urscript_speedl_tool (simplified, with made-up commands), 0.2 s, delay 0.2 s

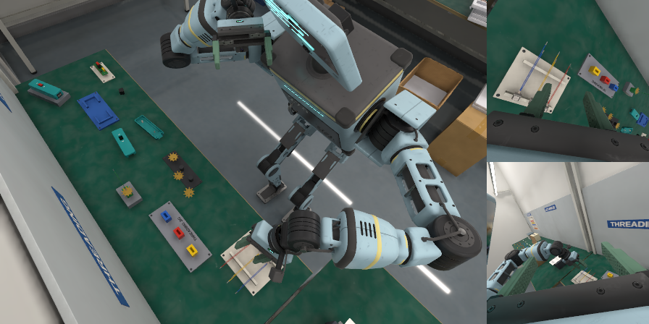R 26 448 557, 7 7 -100, -99 10 -6, 110. L 59 780 204, -51 86 0, -76 -46 45, 55. Base. Camera 1702, 5 85 53, 100 -6 0

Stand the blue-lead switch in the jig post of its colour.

right: speedl(in_tool([0.000, 0.000, 0.000, 0.00, 0.00, 0.00]), a=5)
right: rq_move(0)
left: speedl(in_tool([-0.024, -0.099, 0.071, 0.73, -1.04, 0.43]), a=5)
left: rq_move(127)
set_base([0.000, 0.000, 0.00])
